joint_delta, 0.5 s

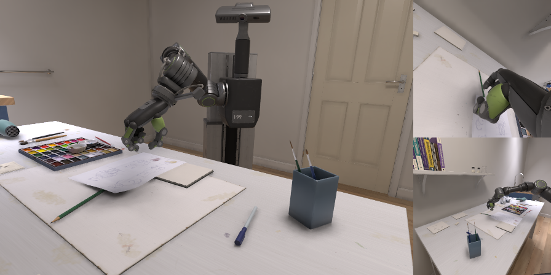R joints 138 37 20 67 -80 -68 80, 583 -406 127, 0 0 -100, 38 -92 0, 13, tips 19 30 97, 21 70 97, 6 50 71, -12 46 64, -25 44 58. Torso joints 608. Camera 1197 -370 317, -95 18 -25, 18 98 2

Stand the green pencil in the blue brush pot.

R383491467295560442535501t500499500i500500500m500500500r500500499l500500500
